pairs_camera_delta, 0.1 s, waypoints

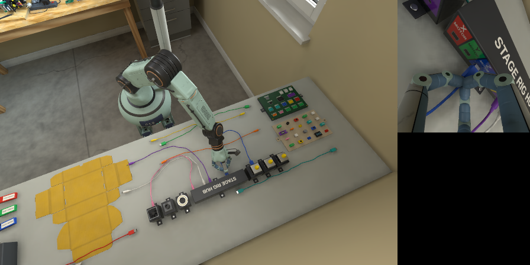R 135 196 997, 28 83 48, -73 51 -45, 0, tips 0 -9 133, 5 3 130, -7 6 133. Base. Camera 1019, -4 -44 -90

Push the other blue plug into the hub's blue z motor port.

position x=+4 y=+8 z=-4 rotation rx=-0.1 ry=+0.1 rz=+0.0 grip=+9 thumb thumb_x=+0 thumb_y=+17 thumb_z=-14 index index_x=-17 index_y=-10 index_z=-17 middle middle_x=+22 middle_y=-15 middle_z=-23 | base forward=+0 left=+0 turn_left=+0.0
